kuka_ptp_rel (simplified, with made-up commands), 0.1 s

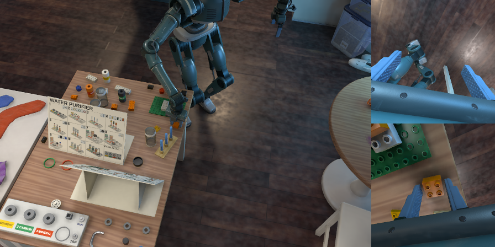R joints 73 70 -98 68 -87 65 -123, 444 -540 20, 1 0 -100, 85 53 0, 42. L joints 72 68 -57 127 94 -107 -66, 347 277 242, 0 0 -100, 83 -56 0, 110. Torso joints 378. Base. Camera 1324 -1220 1567, -45 38 -81, 61 79 4

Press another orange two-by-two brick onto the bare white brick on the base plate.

R: GRIP(1.7)
